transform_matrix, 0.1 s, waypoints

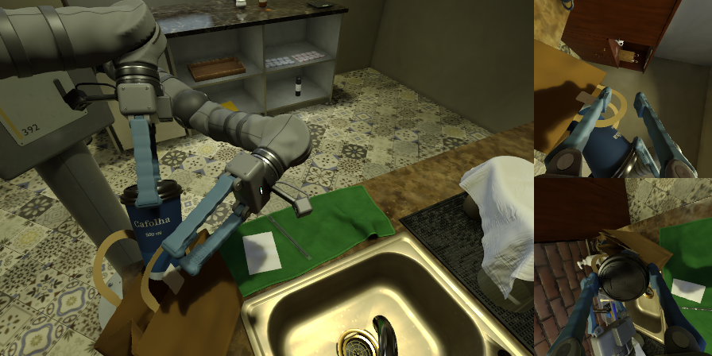R 572 -78 368, 39 -51 -77, -63 46 -63, 91. L 683 -126 352, -12 -98 -18, -2 -18 98, 45. Camera 889 -241 684, -38 62 -69, 86 51 -2
right matrix: -0.670 -0.629 0.393 0.572 -0.729 0.460 -0.506 -0.078 0.138 -0.626 -0.767 0.368; gripper: 0.091
left matrix: 0.993 -0.015 -0.116 0.683 -0.117 -0.176 -0.977 -0.126 -0.005 0.984 -0.176 0.352; gripper: 0.045

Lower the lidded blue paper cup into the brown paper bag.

right matrix: -0.670 -0.631 0.392 0.572 -0.729 0.459 -0.507 -0.078 0.140 -0.625 -0.768 0.368; gripper: 0.080
left matrix: 0.984 -0.026 -0.176 0.661 -0.177 -0.174 -0.969 -0.162 -0.005 0.984 -0.176 0.353
